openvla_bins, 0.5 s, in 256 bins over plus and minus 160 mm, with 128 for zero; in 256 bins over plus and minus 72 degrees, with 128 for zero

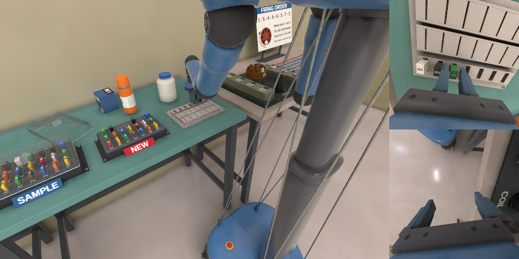R 670 -208 1163, 6 80 60, -74 -36 56, 94. L 0 -176 1195, 6 80 59, -82 38 -43, 25. Base. Camera 614, -6 -80 -60

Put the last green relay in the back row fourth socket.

128 128 128 128 128 128 255 128 132 131 128 128 128 0 128 128 128
